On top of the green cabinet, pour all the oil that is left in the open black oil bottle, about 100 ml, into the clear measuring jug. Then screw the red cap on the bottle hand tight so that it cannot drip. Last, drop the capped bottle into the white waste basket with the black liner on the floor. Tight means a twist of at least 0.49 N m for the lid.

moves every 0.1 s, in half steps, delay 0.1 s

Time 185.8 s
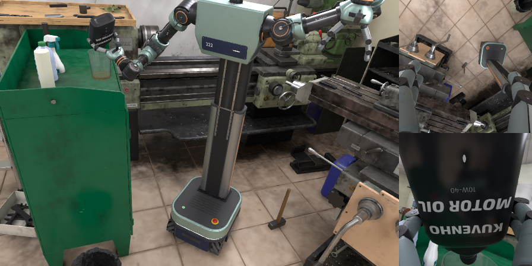C532 R389608621430447547565478573110t500436645i512563647m488563647e449631670 L628563498500600500410500544126t500575645i512426647m488426647e666536560

hold
hold
hold
hold
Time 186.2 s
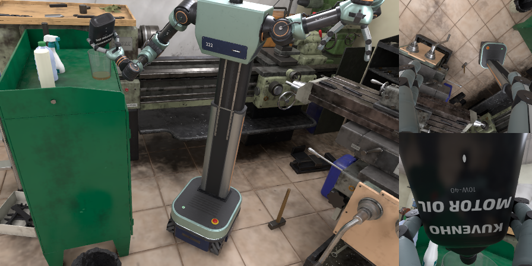C532 R389608621430447547565478573110t500436645i512563647m488563647e449631670 L628563498500600500410500544126t500575645i512426647m488426647e666536560

hold
hold
hold
hold
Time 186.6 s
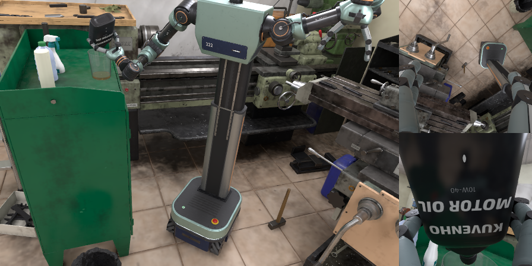C532 R389608621430447547565478573110t500436645i512563647m488563647e449631670 L628563498500600500410500544126t500575645i512426647m488426647e666536560

hold
hold
hold
hold
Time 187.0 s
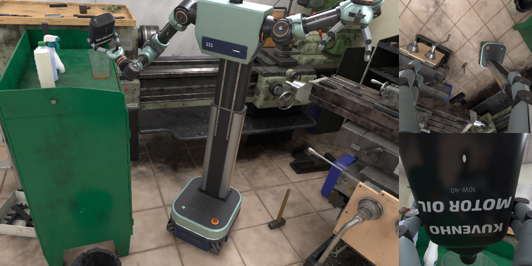C532 R389608621430447547565478573110t500436645i512563647m488563647e449631670 L628563498500600500410500544126t500575645i512426647m488426647e666536560

hold
hold
hold
hold
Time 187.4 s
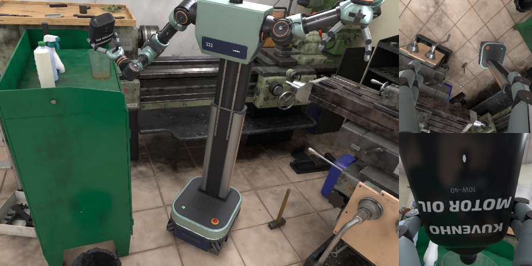C532 R389608621430447547565478573110t500436645i512563647m488563647e449631670 L628563498500600500410500544126t500575645i512426647m488426647e666536560

hold
hold
hold
hold
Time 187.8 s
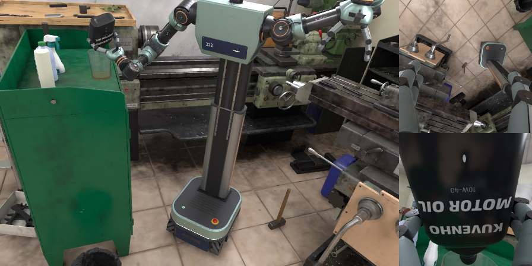C532 R389608621430447547565478573110t500436645i512563647m488563647e449631670 L628563498500600500410500544126t500575645i512426647m488426647e666536560

hold
hold
hold
hold
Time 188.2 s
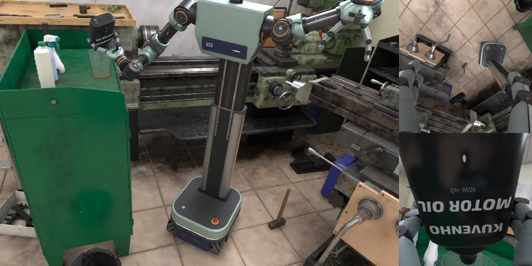C532 R389608621430447547565478573110t500436645i512563647m488563647e449631670 L628563498500600500410500544126t500575645i512426647m488426647e666536560

hold
hold
hold
hold
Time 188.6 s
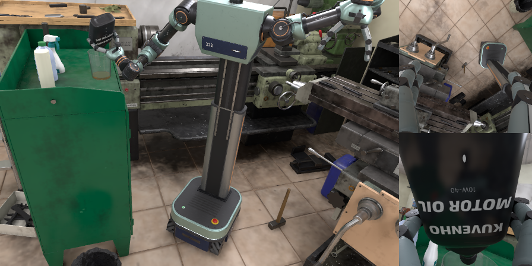C532 R389608621430447547565478573110t500436645i512563647m488563647e449631670 L628563498500600500410500544126t500575645i512426647m488426647e666536560

hold
hold
hold
R501500498506500500500
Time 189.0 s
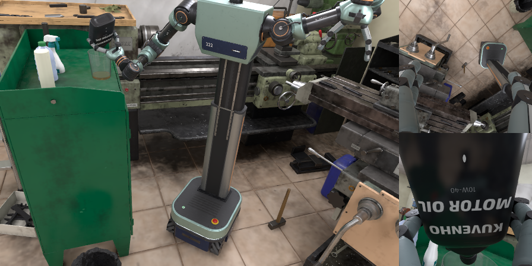C532 R389608621430447547565478573110t500436645i512563647m488563647e449631670 L628563498500600500410500544126t500575645i512426647m488426647e666536560

R502502494513500500500
R502506490524500498500
R502512484537500497500
R501516479547500494500
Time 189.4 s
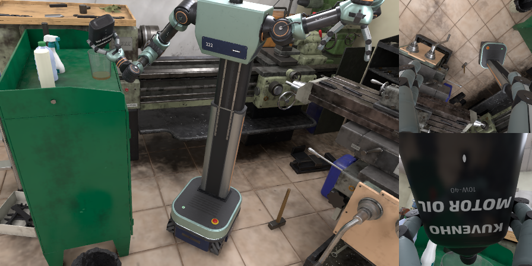C532 R389610618429439537565464567110t500436645i512563647m488563647e452632672 L628563498500600500410500544126t500575645i512426647m488426647e666536560

R500518477552500491500
R496522475555502488500
R493524478553504488500
R490526479554506486500
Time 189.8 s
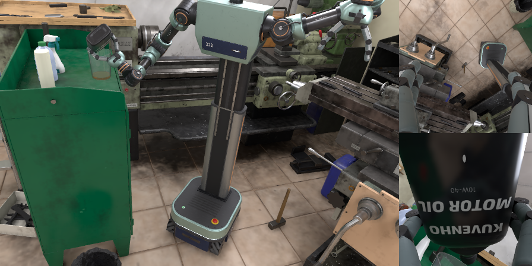C532 R388614612425435515563439549110t500436645i512563647m488563647e454630678 L628563498500600500410500544126t500575645i512426647m488426647e666536560

R489526479554508486500
R489528479553510488500
R488528481553512488500
R489524483553512489500
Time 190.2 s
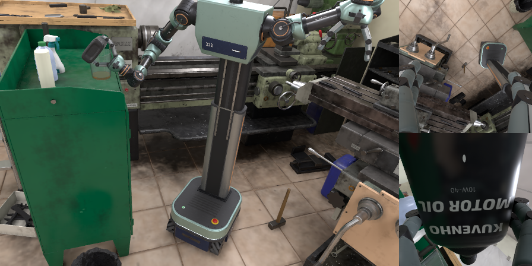C532 R385621607419441494558420514110t500436645i512563647m488563647e453626682 L628563498500600500410500544126t500575645i512426647m488426647e666536560

R489518483550512491500
R494502476538512488500
R497484467526512486500
R499460449514512479500
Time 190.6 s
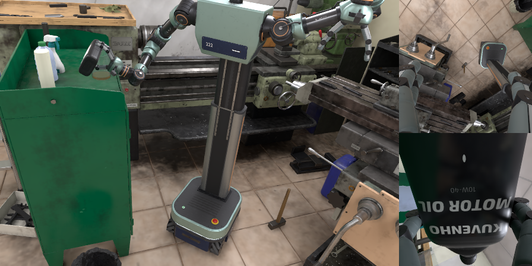C532 R383624601414452484551416481110t500436645i512563647m488563647e450623682 L628563498500600500410500544126t500575645i512426647m488426647e666536560

R502440430506512472500 L502500501
R508432420504506465500 L494506498501500504500
R513430411507496462500 L482514496502500511500
R519440407517484464500 L466528494503498520500
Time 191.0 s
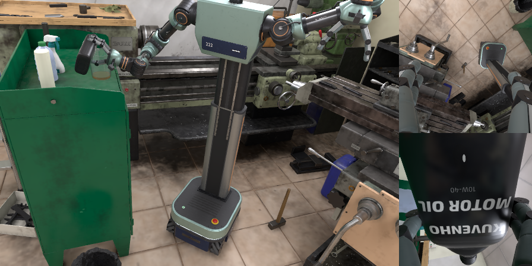C532 R384612585404473487529408473110t500436645i512563647m488563647e448631670 L627564497498600500410498544126t500575645i512426647m488426647e666538559

R524448400527476467500 L447540494504496529500
R531462403535466474500 L432546494508496537500
R537470405537460479500 L421548495513496541500
R543480405542454485500 L412548496518494543500
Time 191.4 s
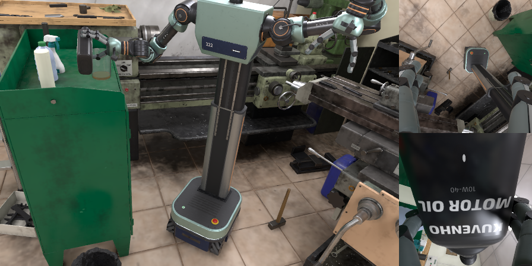C532 R390603563406501465515411457110t500436645i512563647m488563647e445636654 L613574495474596505412474541126t500575645i512426647m488426647e669555550

R548486403544446490500 L405548497523494542500e486602444
R554494409541442498500 L406548500526492539500e477590451
R561498414542440502500 L404548506531492537500e468606452
R565502426537440505500 L408542507535492534500
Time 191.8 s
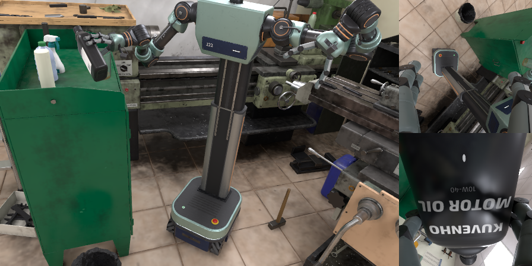C532 R402601541427521435533427440110t500436645i512563647m488563647e442636641 L592585494446582519423442528126t500575645i512426647m488426647e664577538

R570504432533438508500 L409540505538492531500
R571508439529438513500 L409542505542492526500
R576510443524434515500 L406544508547492523500
R584510450518430515500 L403542509550494520500
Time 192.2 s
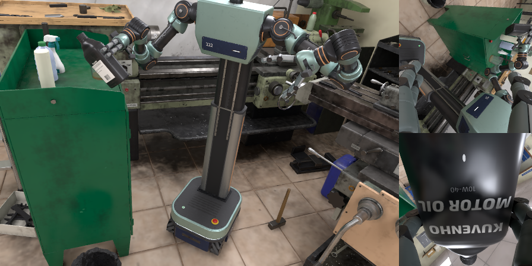C532 R421602523465536413570448450110t500436645i512563647m488563647e441636632 L568595495427555540439420499126t500575645i512426647m488426647e648605529

R590508456513428517500 L398542512553494517500
R591506465506430519500 L397542514555494512500
R593506472499432519500 L402540513559496507500
R599502479491430518500 L399538514563498504500
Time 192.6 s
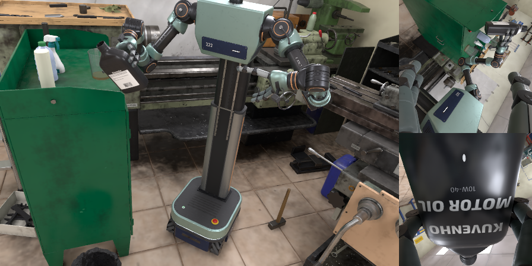C532 R443603514507538408592462492110t500436645i512563647m488563647e445637624 L546604497421527555448424462126t500575645i512426647m488426647e623626529

R604498484483430517500 L396536516564500500500
R603496493475434516500 L396532516566504494500
R603496499469438514500 L399528514565506490500
R605492504462442512500 L405524515562506488500
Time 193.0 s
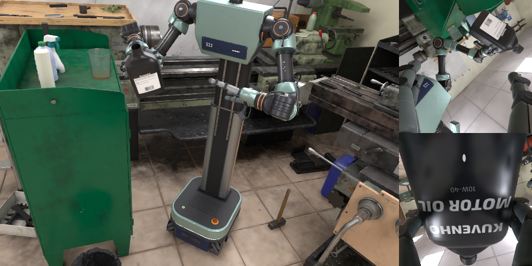C532 R467601512548525416587479544110t500436645i512563647m488563647e453641617 L523611500423498563444454431126t500575645i512426647m488426647e597636533

R609488510454446511500 L418518515555508488500
R599486515450456508500 L443510511540506489500
R587482517452464504500 L463506508526504492500
R565486515461476501500 L483502505514502497500
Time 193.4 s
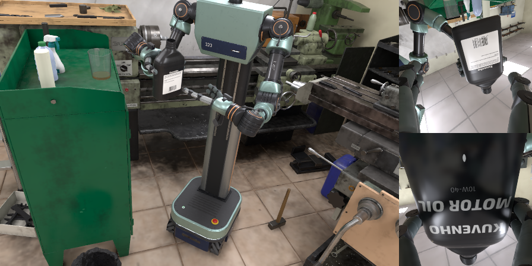C532 R488597515574501433567506574110t500436645i512563647m488563647e470646612 L508614502425483564438482423126t500575645i512426647m488426647e584637537

R543490511474486501500
R521494508487494500500
R507496505
hold
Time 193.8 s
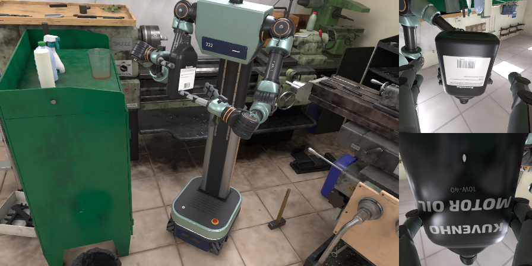C532 R494595516578492438563516576110t500436645i512563647m488563647e476648611 L508614502426481564438484423126t500575645i512426647m488426647e583637537

hold
hold
hold
hold
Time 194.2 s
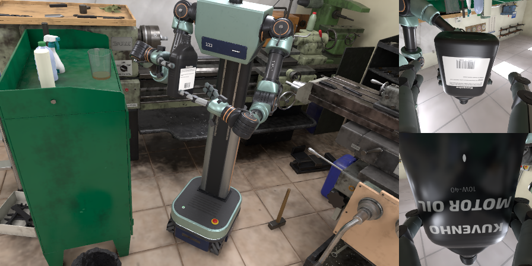C532 R494595516578492438563515576110t500436645i512563647m488563647e476648611 L508614502425482564438484423126t500575645i512426647m488426647e584637537

L502496505
hold
hold
R501498503 L503498503
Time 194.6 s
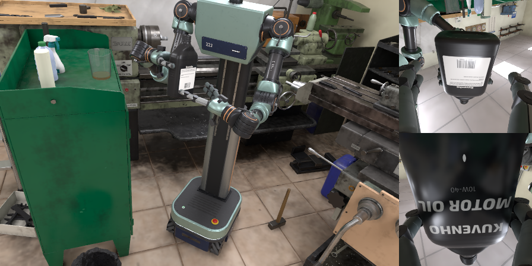C532 R494595516578492438563515576110t500436645i512563647m488563647e476648611 L508613502425482564438484423126t500575645i512426647m488426647e584637537

hold
hold
hold
hold
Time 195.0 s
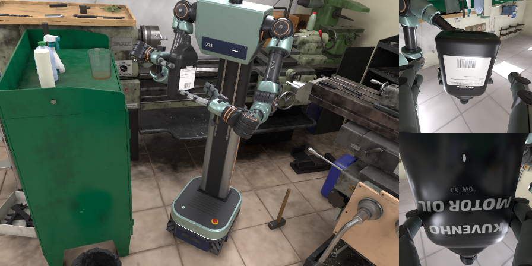C532 R494595516578492438563515576110t500436645i512563647m488563647e476648611 L508613502425482564438484423126t500575645i512426647m488426647e584637537

hold
hold
hold
hold
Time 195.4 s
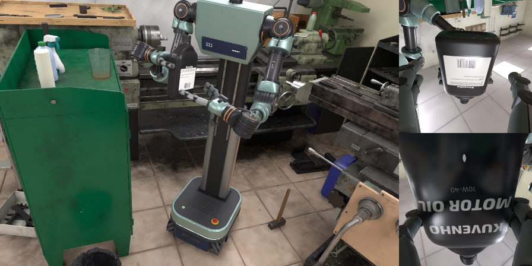C532 R494595516578492438563515576110t500436645i512563647m488563647e476648611 L508613502425482564438484423126t500575645i512426647m488426647e584637537

L490496511501500498500
L478494520
L462492533
L453490542500502500500
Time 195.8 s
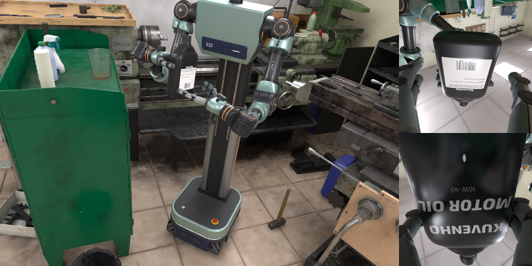C532 R494595516578492438563515576110t500436645i512563647m488563647e476648611 L505613505425482564438485423126t500575645i512426647m488426647e580638540

L455488541
L466488535
L479492522
R504498501499500502500 L491496514
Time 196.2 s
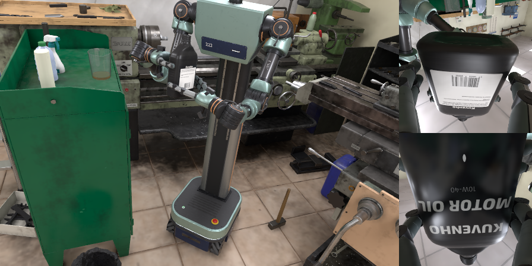C532 R494595516578492438563515576110t500436645i512563647m488563647e476648611 L495611512426482565437485424126t500575645i512426647m488426647e574639544

L498498506
hold
L501496503
Lt500496500i500504500m500504500
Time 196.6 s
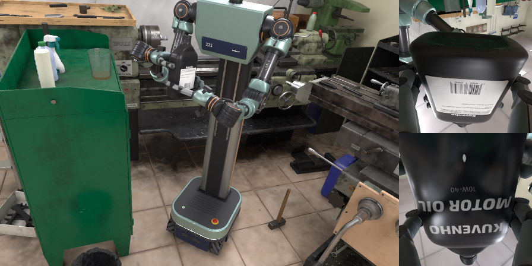C532 R494596516578493438563516576110t500436645i512563647m488563647e476647610 L495611513426482565437485424126t500575645i512426647m488426647e573639545

Lt500495500i500505500m500505500
Lt500495500i500505500m500505500
Lt500496500i500504500m500504500
Lt500496500i500505500m500505500
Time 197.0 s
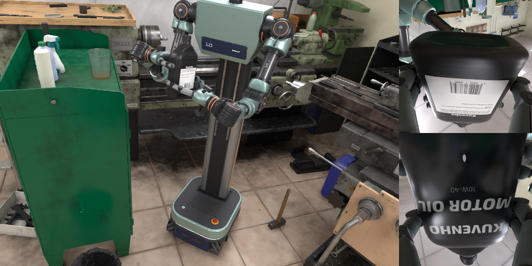C532 R494596516578493438563516576110t500436645i512563647m488563647e476647610 L494611513426482565437485424120t500569646i512432647m488432647e573639545

hold
Lt500497500i500504500m500504500
Lt500502500i500504500m500504500
Li500504500m500499500
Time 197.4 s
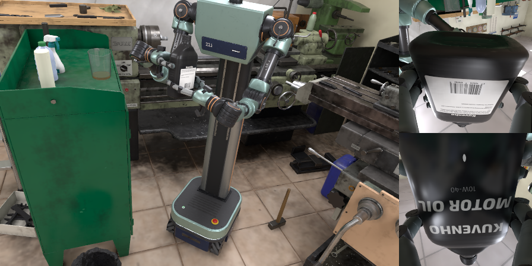C532 R494596516578493438563516576110t500436645i512563647m488563647e476648610 L494611513426482565437485424114t500567646i512437647m488436647e573639545

Lt500494502i500503501m500504501
Lt500479503i500511502m500513502
Lt500467502i500523502m500524502
Lt500466501i500528502m500528502
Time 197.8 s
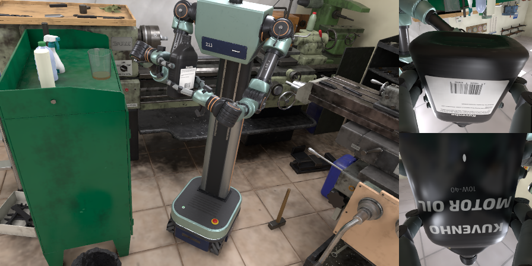C532 R494596516578493438563516576110t500436645i512563647m488563647e476648610 L494611513426482565437485424110t500565646i512438647m488437647e573639545

Lt500467500i500530501m500529501
Lm500530501
hold
Li500529501m500529501
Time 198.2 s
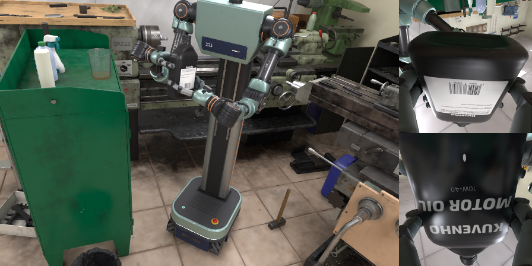C532 R494596516578493438562515577110t500436645i512563647m488563647e476647610 L494611513426482565437485424109t500564646i512439647m488438647e573639545

hold
Rt500527502i500478502m500477502
Rt500509501i500492501m500492501
Rt500499500i500501500m500501500
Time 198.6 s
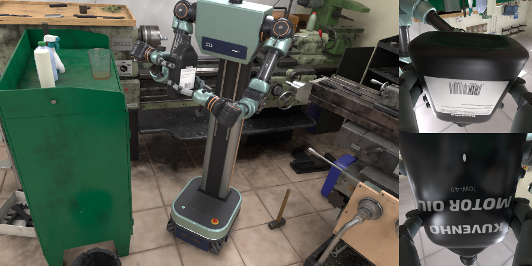C532 R494596516578493438562516577110t500436645i512563647m488563646e476647610 L494611513426482565437485424109t500564646i512439647m488438647e573639545

Rt500498500i500502500m500502500
Rt500497500i500503500m500503500
Rt500497500i500503500m500503500
Rt500493501i500508500m500508500
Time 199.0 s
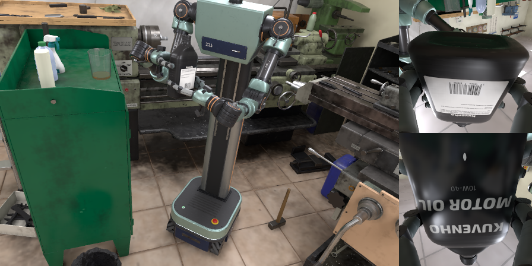C532 R494595516578493438563516576117t500433645i512567646m488567646e476647610 L494611513426482565437485424109t500564645i512439647m488438647e573639545

Rt500493501
Rt500494500
Rt500498500
R501498504
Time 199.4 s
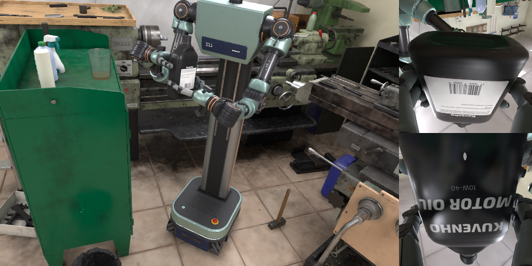C532 R494595516578493438563516576126t500425646i512574646m488575646e476647610 L495611513426482565437485424109t500564645i512439647m488438647e573639545

R492500510
R481502518
R461506532503500499500
R444512543509500499500t500504500i500495501m500494501
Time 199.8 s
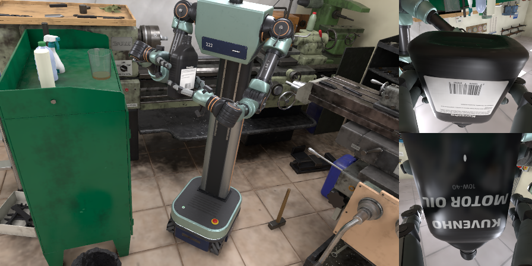C532 R491596519578493438563515576126t500425646i512574646m488575646e468647616 L495611513426482565437485424109t500564645i512439647m488438647e573639545

R429522549522498499500t500512500i500487501m500487501
R420530550536500500500i500487500m500487500
R416536550549502505500t500510499i500489499m500489499
R418536551558504510500t500507499i500490499m500490499
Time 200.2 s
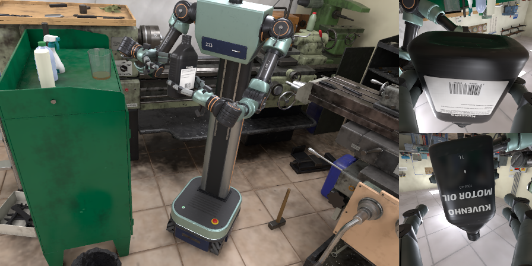C532 R472604530578511438563495578106t500437646i512560647m488560647e443637633 L494611513426482565437485424109t500564645i512439647m488438647e573639545

R419532560560508517500t500506500i500488500m500488500
R420528567557510525500t500506500i500487500m500487500
R420526573554512532500t500507500i500487500m500487500 L504506499501498498500
R419526571551514536500t500508500i500488500m500488500 L503518497500498494500
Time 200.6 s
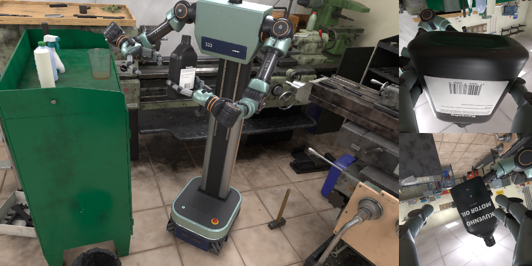C532 R455611542570545444569476568088t500444646i512548647m488548646e424615647 L494611513426482565437485424109t500564645i512439647m488438647e574639545

R418528568548516537500t500508500i500495500m500495500 L503534491497498490500
R416532561545520535500t500509500i500495500m500495500 L502550484497496486500
R414538554540524536500t500509500i500496500 L504566478496496482500
R413542545539526533500t500510500m500497500 L506574479495496479500
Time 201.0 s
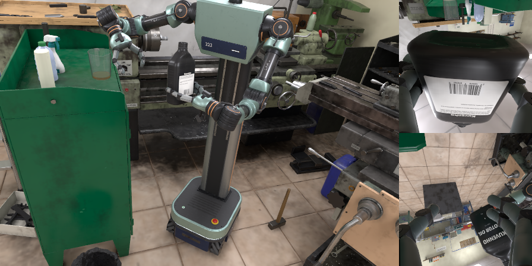C532 R435618556546578458584477548069t500453646i512540646m488540646e418599655 L494621510423490563438490422109t500564645i512439647m488438647e575639543

R412546538536530530500t500501500i500496500m500496500 L508578479493496478500
R411554534534536529500t500511499i500489499m500489499 L507582481492496476500
R419566530533542527500t500503500i500498500m500498500 L507578481492498476500
R430574523530546522500t500512498i500494499m500494499 L507576481490498475500
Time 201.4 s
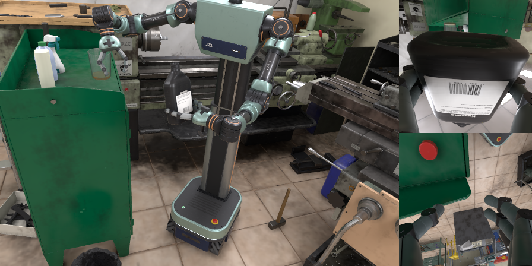C532 R415630564518595473597488521053t500462645i512532646m488533646e419605652 L495639505421506561439497421109t500564645i512439647m488438647e577638541

R446576519530546517500t500498500i500506500m500505500 L509578482488498474500
R467570516528542512500 L509580480485500476500
R486552510518530509500m500505501 L509578480483502477500
R498532506512518507500 L509576480481504476500
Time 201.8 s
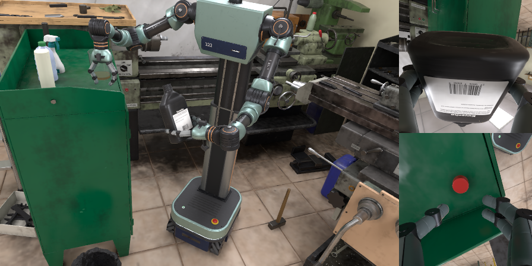C532 R403646568501600491599497487055t500463645i512536646m488535646e426619643 L496658501424526559439501421109t500564645i512439647m488438647e575634537

R502514505508508503500 L509574482477506477500
L511572483475506480500
L514566484476508485500
R506498502 L516552486479508488500
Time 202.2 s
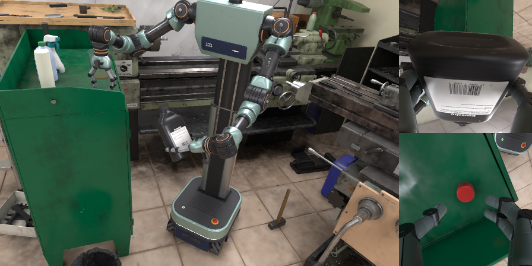C532 R402650568499600495598500481058t500462645i512537646m488537647e427621641 L498676496433548556435498424109t500564645i512439647m488438647e572629532

L514536490484506490500
R504498501 L512522496491504495500
L509508499494502498500
L506500502
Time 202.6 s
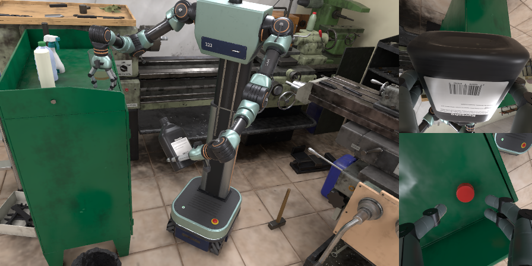C532 R402650568499600495598500481058t500462645i512537646m488537647e427621641 L500684494438557554431494428109t500564645i512439647m488438647e571628531

hold
hold
hold
hold
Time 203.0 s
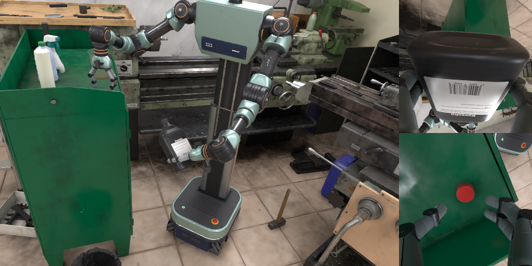C532 R402650568499600495598500481058t500462645i512537646m488537647e427621641 L500684494439558554431494428109t500564645i512439647m488438647e571628531

R504496499 L504494501
hold
hold
hold
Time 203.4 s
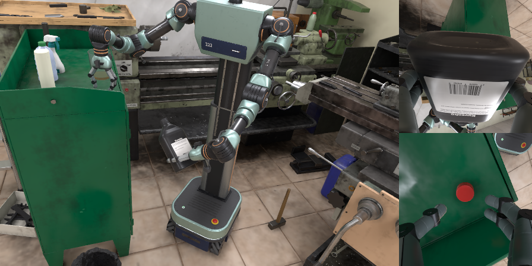C532 R402650568499600495598500481058t500462645i512537646m488537647e427622641 L500683494439558554431494428109t500564645i512439647m488438647e571628531

hold
hold
hold
hold
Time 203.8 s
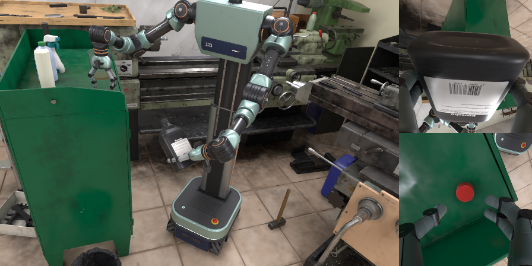C532 R402650568499600495598500481058t500462645i512537646m488537647e427622641 L500683494439558554431494428109t500564645i512439647m488438647e571628531

R503500503
R503508503
R503522503
R503540503
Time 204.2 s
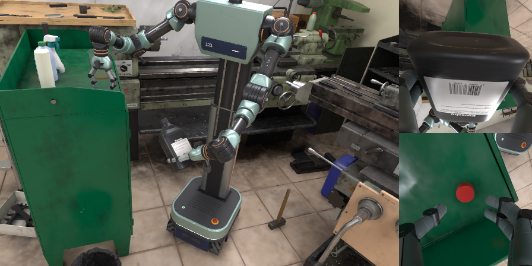C532 R402651568499600495598500481058t500462645i512537646m488537647e428622641 L500683494439558554431494428109t500564645i512439647m488438647e571628531

R503554503499502502500t500503500i500497501m500497500
R503548503t500505499i500496500m500496499
R503538503t500503500i500497500m500498500
R503522503t500506499i500495499m500495499
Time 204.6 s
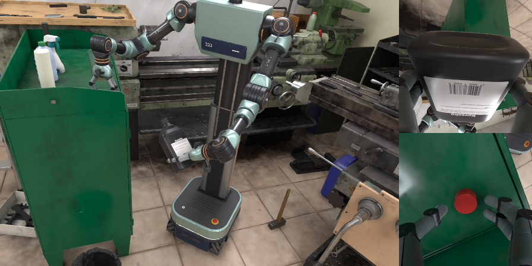C532 R402663568499600495598500480052t500466645i512534646m488534646e432626643 L500683494439558554431494428109t500564645i512439647m488438647e571628531

R503510503t500499500i500500501m500500501
R504502501i500501500
Rt500497501
Rm500501500
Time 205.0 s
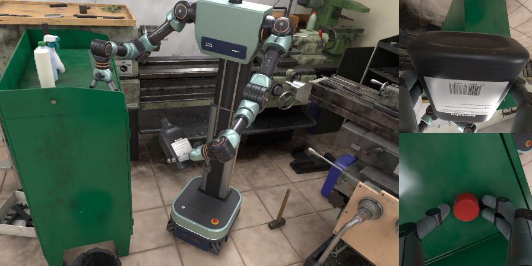C532 R402665568499600495598500480052t500465645i512534646m488534647e432627643 L500683494439558554431494428109t500564645i512439647m488438647e571628531

Rt500504500i500496500m500495499
Rt500505500
Rt500505500i500495500m500495500
Rt500505500i500495500m500495500
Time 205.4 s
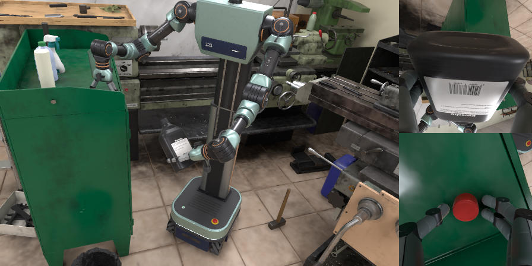C532 R402665568499600495598500480045t500468645i512531646m488530646e432627643 L500683494439558554431494428109t500564645i512439647m488438647e571628531

Rt500505500i500495500m500496500
Rt500505500i500495500m500495500
Rt500505500i500496500m500495500
Rt500505500i500496500m500495500
